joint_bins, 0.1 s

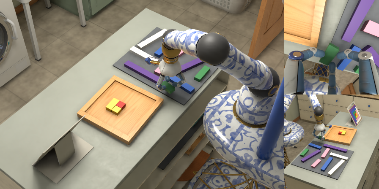R joints -70 42 -72 127 54 52 62, 408 72 64, 1 0 -100, -14 -99 0, 31, tips 0 -28 134, 18 13 132, -18 12 132. Torso joints 533. Base. Camera -224 1037 1315, 41 -51 -75, -79 -62 -1

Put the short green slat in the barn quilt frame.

130 133 133 113 127 135 135 30 128 128 128 128 128 128 128 128 128 128 128 128 128
